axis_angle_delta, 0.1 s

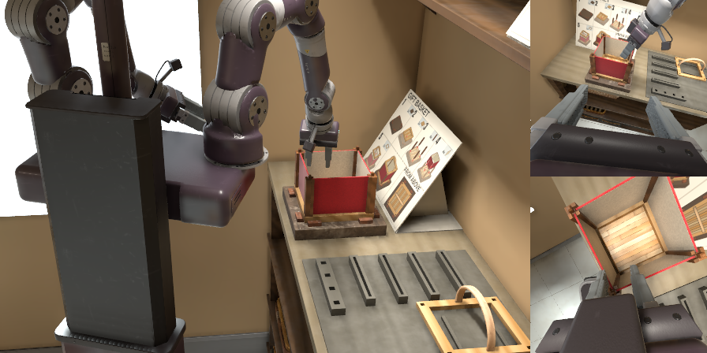R 442 -301 1042, 34 3 -94, 7 -100 0, 38. L 335 -28 1170, 37 -76 -54, -90 -44 -1, 94. Base. Camera -1060 -523 1762, 87 21 -45, 24 -97 0

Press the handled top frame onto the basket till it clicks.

right position: -3.1 -4.0 0.5; rotation: -0.01 -0.03 -1.00 15.9; gripper: 4.0
left position: 0.0 0.0 0.0; rotation: 0.18 -0.58 0.79 0.1
base: 0.0 0.0 0.0
